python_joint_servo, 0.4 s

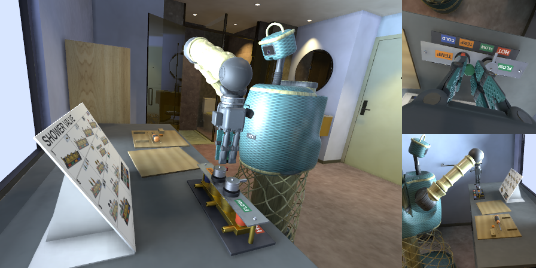R joints 125 -3 66 82 -49 -75 93, 669 275 160, -2 -1 -100, 36 93 -1, 20. Torso joints 498. Base. Camera 1075 663 364, -60 -76 -25, -80 60 9
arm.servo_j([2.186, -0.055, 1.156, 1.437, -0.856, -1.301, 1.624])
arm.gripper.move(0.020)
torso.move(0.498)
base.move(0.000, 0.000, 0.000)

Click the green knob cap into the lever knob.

arm.servo_j([2.144, -0.159, 1.162, 1.289, -0.864, -1.319, 1.599])
arm.gripper.move(0.010)
